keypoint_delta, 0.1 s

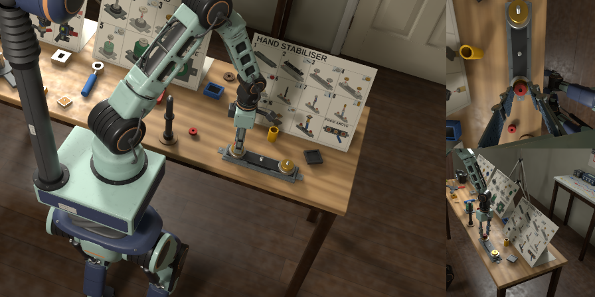R 196 1352 1125, 0 100 0, -9 0 -100, 38. Base. Camera 1425, 8 77 63, 99 -11 0

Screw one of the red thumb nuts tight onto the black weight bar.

R500500500471500495529500505 B500500500
